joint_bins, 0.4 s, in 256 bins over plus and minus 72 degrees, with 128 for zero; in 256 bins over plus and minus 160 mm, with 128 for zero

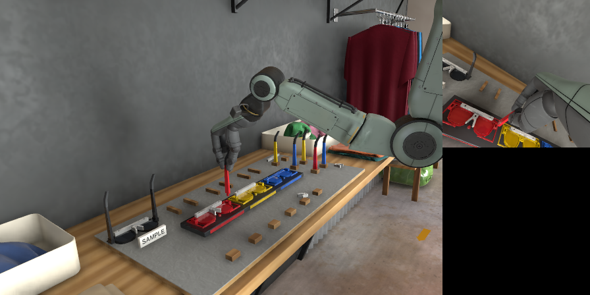R joints -39 5 112 -15 -80 22, 510 304 152, 4 3 -100, 97 25 5, 0, tips 19 45 148, 22 68 150, 8 54 75, -13 51 68. Torso joints 758. Base. Camera -265 715 436, 86 -44 -26, -47 -88 -5

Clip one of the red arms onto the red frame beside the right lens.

128 127 126 128 130 129 0 128 128 128 128 128 128 128 128 128 128 128 128 128 128 128 128
